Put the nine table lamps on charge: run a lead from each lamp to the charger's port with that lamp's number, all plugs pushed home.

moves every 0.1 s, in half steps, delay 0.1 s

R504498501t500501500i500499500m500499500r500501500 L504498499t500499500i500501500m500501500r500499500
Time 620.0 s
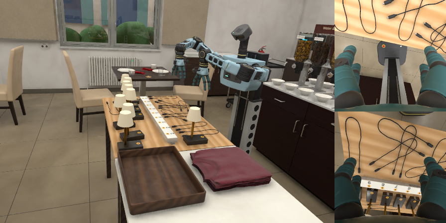C521 R531604735500600500550500413112t519434631i519566631m481566631r481434631e567543802 L568604660500600500450500587112t519566631i519434631m481434631r481566631e625567612

Rt500512500i500488500m500488500r500512500 L507482493504498502500t500488500i500512500m500512500r500488500e511484493
L512456481509496509500e529472480
R502498498t500511499i500489499m500489499r500511499 L532440458519494512500t500489500i500511500m500511500r500489500e562476454
Rt500511499i500490499m500490499r500510499 L557436433530494514500t500489500i500511500m500511500r500489500e596494432
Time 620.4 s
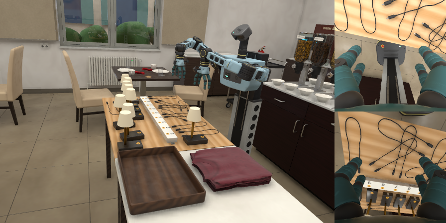C521 R531604735500600500550500413092t519446631i519554631m481554631r481446631e567543802 L569600658497600504449495586093t519554631i519445631m481445631r481555631e629564609

Rt500512500i500489500m500489500r500511500 L584458412537496511500t500489500i500511500m500511500r500489500
Rt500513500i500488500m500488500r500512500 L603488402540498505500t500489500i500511500m500511500r500489500
Rt500513500i500488500m500488500r500512500 L614520402538502501500t500489500i500511500m500511500r500489500
Rt500512500i500488500m500488500r500512500 L619544409536504499500t500489500i500511500m500511500r500489500
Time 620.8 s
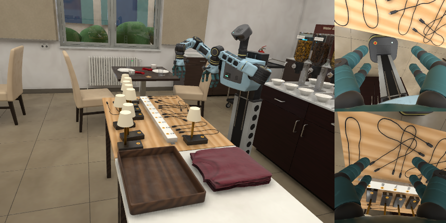C521 R531604734500600500550500413063t519462631i519541631m481541631r481459631e567543802 L583595644492597524448475582067t519540631i519458632m481458632r481543631e650569596

Rt500512500i500488500m500488500r500512500 L620560415535506496500t500489500i500511500m500511500r500489500
Rt500512500i500488500m500488500r500512500 L621570421531508494500t500488500i500512500m500511500r500488500
Rt500507500i500488500m500488500r500512500 L622574427529508494500t500488500i500512500m500512500r500488500
Rt500505500i500493500m500493500r500507500 L622578433527508495500t500487500i500512500m500512500r500488500
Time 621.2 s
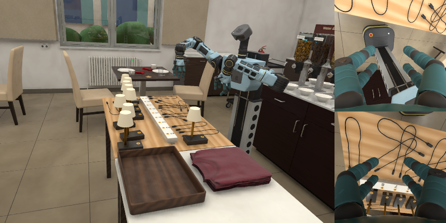C521 R531604734500600500550500413036t519476631i519528631m481528631r481472631e567543802 L601605631494591541451462578039t519526632i519471632m481470632r481529632e676576592

Rt500503500i500495500m500495500r500505500 L623580437525506497500t500494499i500512499m500513499r500487499
Rt500503499i500495499m500495499r500505499 L627580442523506497500t500495499i500506499m500506499r500494499
Rt500510497i500485495m500485495r500515495 L630580448518506498500t500499499m500503499r500497499
Rt500503499i500494498m500494498r500506498 L631578454516504500500t500494498i500508497m500507497r500493497
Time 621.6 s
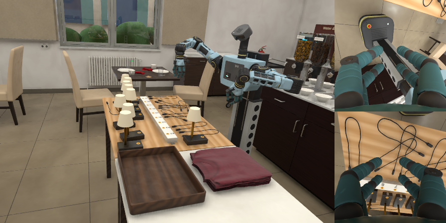C521 R531604734500600500550500413022t519481630i519520630m481520630r481480630e567543802 L620618622496585553453452574021t519518631i519480631m481480631r481519631e699576597

R502500502t500507499i500489497m500489497r500511497 L634576461514502504500t500501500i500501500m500501500r500499500
Rt500495502i500506503m500506503r500494503 L637572469513500506500t500494498i500510497m500510497r500490497
L640570476511498509500t500488495i500519492m500519492r500481492
L643566482509498511500t500484494i500524489m500524489r500476489e584462580
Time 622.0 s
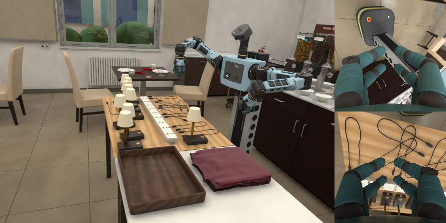C521 R531604734500600500550500413020t519481631i519517630m481517630r481483630e567543802 L642630616494580560455444570004t519511628i519490628m481490628r481509628e716570608

L643566488504496513500t500502501i500499501m500499501r500501501
L644566494504496515500t500509504i500487505m500489505r500511505
Ri500501500m500501500r500499500 L641570498504498515500t500509504r500511505
L637576500504502517500r500508503
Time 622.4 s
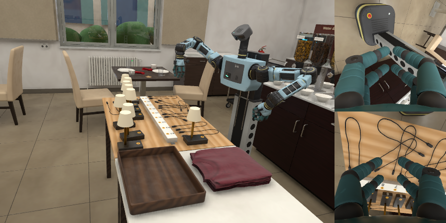C521 R531604734500600500550500413026t519479631i519521631m481521631r481479631e567543802 L664641614486577562458438566012t519515630i519487630m481487630r481513630e727565620

L618592491508510513500t500502501
L591608482515522508500i500499501
L554622475523530497500
L517630474526534487500
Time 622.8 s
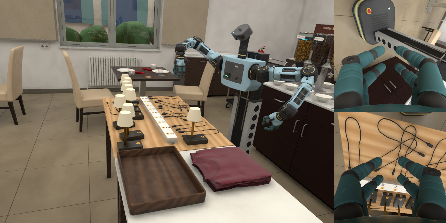C521 R531604735500600500550500413026t519479631i519521631m481521631r481479631e567543802 L680656612486571569467431564017t519517631i519483631m481484631r481517631e725567617

L490636485527532475500
L471638502526528467500
L468638528525518459500
L469636552520508454500e344610445
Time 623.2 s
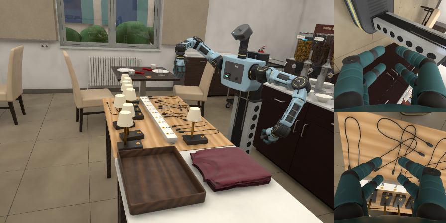C521 R531604734500600500550500413026t519479631i519521631m481521631r481479631e567543802 L678677611507558581465425557017t519517631i519483631m481484631r481517631e703582600

L478632574516498454500e366610477
L489626587510490453500e389608500
L500620597506482456500
L506616606501476460500
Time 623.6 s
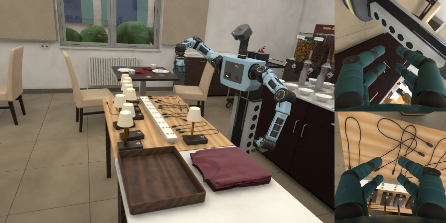C521 R531604734500600500550500413026t519479631i519521631m481521631r481479631e567543802 L676698623518547586445432548017t519517631i519483631m481484631r481517631e683600598

L514612609498472466500
L520608613496468469500
L526606614493466475500
L531602615488464482500
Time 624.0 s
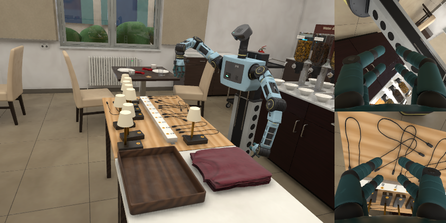C521 R531604734500600500550500413026t519479631i519521631m481521631r481479631e567543802 L678715641512544589426444538017t519517631i519483631m481484631r481517631e679616605

L538602614483462488500
L542600614481458493500
L546596611478458499500
L549592607475458507500
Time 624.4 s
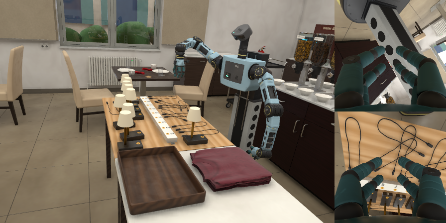C521 R531604734500600500550500413026t519479631i519521631m481521631r481479631e567543802 L684731659495551586417450525017t519517631i519483631m481484631r481517631e684627616

L546582595473462509500
L542568580474466511500
L536552561479472509500
L528540546483478508500
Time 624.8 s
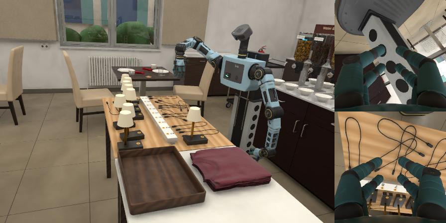C521 R531604735500600500550500413026t519479631i519521631m481521631r481479631e567543801 L690743672477560577416448515017t519517631i519483631m481484631r481517631e692635630

L520528531487486506500
L512516518
hold
hold
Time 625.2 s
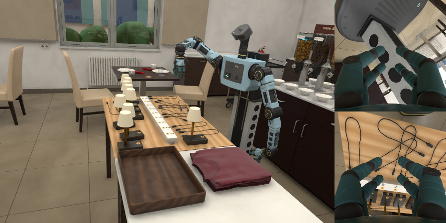C521 R531604735500600500550500413026t519479631i519521631m481521631r481479631e567543801 L692747676471563572416447512017t519517631i519483631m481484631r481517631e694637637

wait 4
R504498501
hold
hold
hold
R502494500
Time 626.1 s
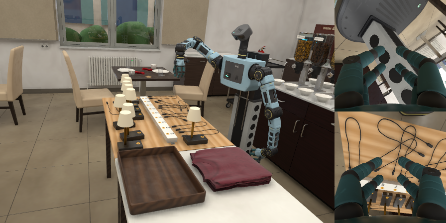C521 R531604734500600500550500413026t519479631i519521631m481521631r481479631e567543802 L692747676470563572416447513017t519517631i519483631m481484631r481517631e694637637

R505474495502498498500
R507452489503496494500
R510444487502496496500
R509452489
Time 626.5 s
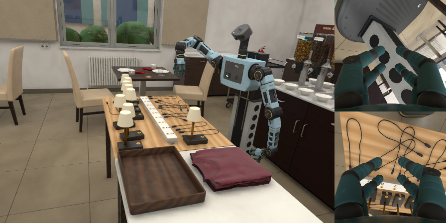C521 R532599733502600501551500414026t519479631i519521631m481521631r481479631e568541800 L692747676470563572416447513017t519517631i519483631m481484631r481517631e694637637

R507468495
hold
hold
R502498500
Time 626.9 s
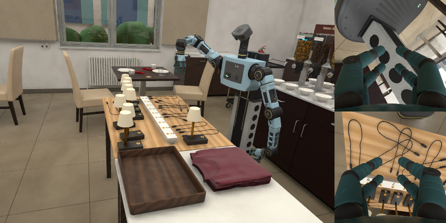C521 R532595732502600501551500414026t519479631i519521631m481521631r481479631e568539799 L692747676470563572416447513017t519517631i519483631m481484631r481517631e694637637

hold
hold
B503501503
B511502512
B522504525
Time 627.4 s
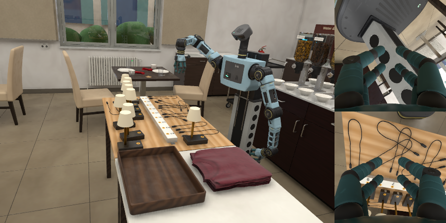C521 R532594730502600501553500415026t519479631i519521631m481521631r481479631e566539796 L692747676469563571416446512017t519517631i519483631m481484631r481517631e694637636

B533507539
B543511550
B551513559
B557514566
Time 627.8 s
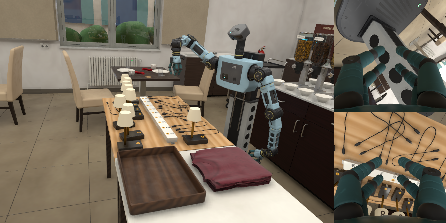C521 R518595699502600501564500423026t519479631i519521631m481521631r481479631e543539770 L685747668460563566415447500017t519517631i519483631m481484631r481517631e693637630

B559515569
B560516570
B558515568
B554514563
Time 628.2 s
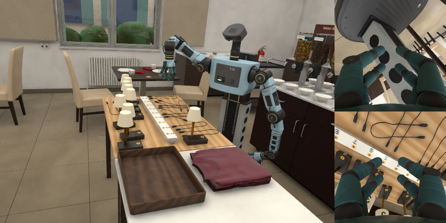C521 R507595651502600502578500438026t519479631i519521631m481521631r481479631e518539726 L677747655447563557417447482017t519517631i519483631m481484631r481517631e693637620

B547512555
B539509545
B529506534
B518504520
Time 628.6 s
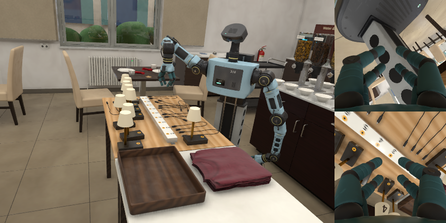C521 R506595618501600502586500450026t519479631i519521631m481521631r481479631e506539694 L673747646440563549421447471017t519517631i519483631m481484631r481517631e694637613

B507501508
hold
hold
hold
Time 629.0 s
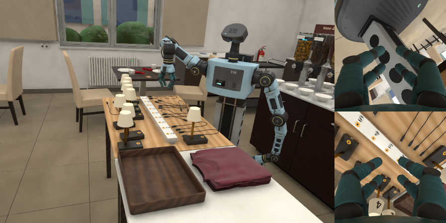C521 R507594616501600502587500451026t519479631i519521631m481521631r481479631e505539691 L673747645439563548421447470017t519517631i519483631m481484631r481517631e694637613

hold
hold
hold
hold
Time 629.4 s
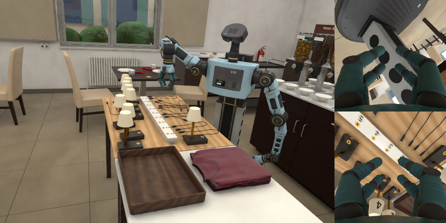C521 R506595615501600502587500451026t519479631i519521631m481521631r481479631e505539691 L673747645439563548421447470017t519517631i519483631m481484631r481517631e694637613

hold
R500498502
R495498505
R489496511498502500500
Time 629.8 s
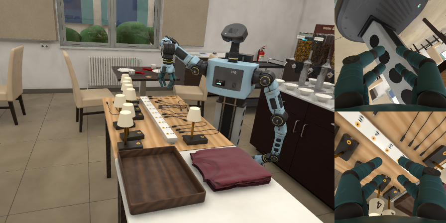C521 R506595616501600502587500451026t519479631i519521631m481521631r481479631e505539691 L673747645439563548421447470017t519517631i519483631m481484631r481517631e694637613

R482494518494502499500e501506526
R475492525492502497500e501508536
R468490532490502497500e502514547
R463490540489502494500e501522555
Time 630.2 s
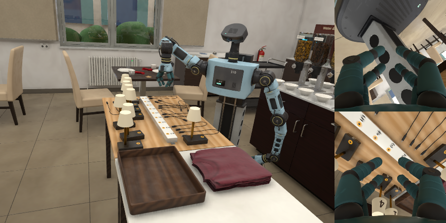C521 R502594619503600498586497450026t519479631i519521631m481521631r481479631e505541696 L673747645439563548421447470017t519517631i519483631m481484631r481517631e694637613

R462494543485500492500e500530563
R464498546483498490500e499540566
R468504544479494489500e497552566
R475512539477490487500e496564562
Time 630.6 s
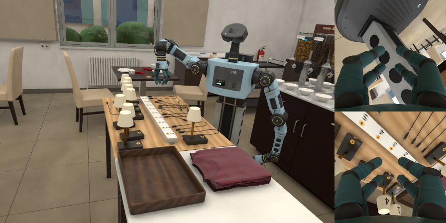C521 R496593625508599489586488451026t519479631i519521631m481521631r481479631e504547706 L673747645439563548421447470017t519517631i519483631m481484631r481517631e694637613

R486518528476484485500e493574554
R500524516472478482500e491584541
R514528498470470482500e486590526
R533530480468460482500e481598508
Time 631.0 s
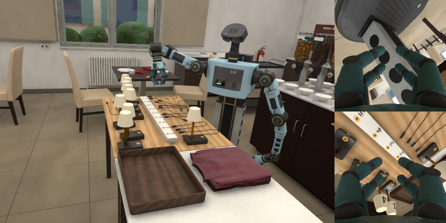C521 R495596629519595475589473463026t519479631i519521631m481521631r481479631e503560714 L673747645439563548421447470017t519517631i519483631m481484631r481517631e694637612

R552528460468450484500e476596487
R570522443465440487500e472596464
R590512427465432493500e470586440 Le500500500
R608502417464424499500e468572421
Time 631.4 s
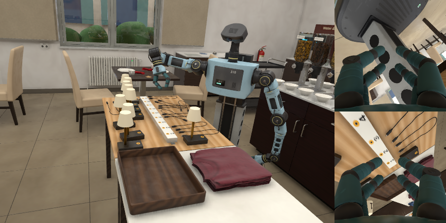C521 R503600622532589467592463491026t519479631i519521631m481521631r481479631e500571713 L673747645439563548421447470017t519517631i519483631m481484631r481517631e694637613

R624490411465416506500e467548397
R636482413468410514500e471524385
R643476422471406524500e476494374
R644474434474404533500e482466373
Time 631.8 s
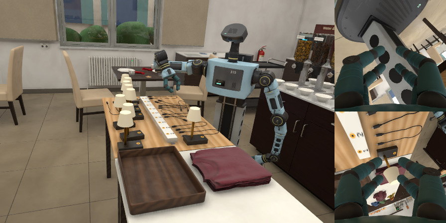C521 R525599607545584471584471545026t519479631i519521631m481521631r481479631e494581693 L673747645439563548421447470017t519517631i519483631m481484631r481517631e694637613

R638476449478406544500e496438376
R626482464481408550500e505418386
R608490478487414557500e518400395
R586496489492420563500e530384411
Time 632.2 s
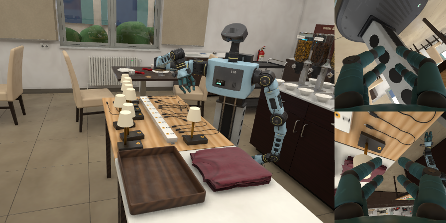C521 R543596600537591481559493580026t519479631i519521631m481521631r481479631e493574678 L673747645439563548421447470017t519517631i519483631m481484631r481517631e694637613

R559502498495428568500e542374429
R534504502499436570500e554368444
R507504507503446573500e561368462
R485500508505454571500e570374477
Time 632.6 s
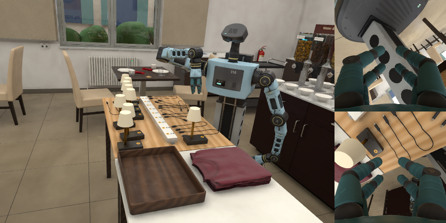C521 R552597599503599489518510598026t519479631i519521631m481521631r481479631e501550663 L673747645439563548421447470017t519517631i519483631m481484631r481517631e694637613

R466494510507464569500e574382489
R454486510508472566500e577392500
R446480511508480562500e576404508
R442476513509486556500e573418513
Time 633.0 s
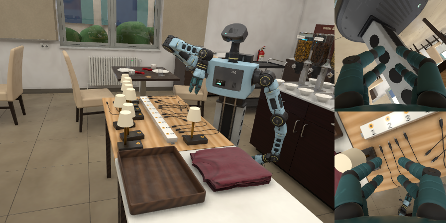C521 R545596600469595491496508600026t519479631i519521631m481521631r481479631e512533662 L673747645439563548421447470017t519517631i519483631m481484631r481517631e694637613

R444472513508492549500e566430517
R448472513506494543500e558444518
R456472512506498535500e550454517
R464476510505498527500e539466513
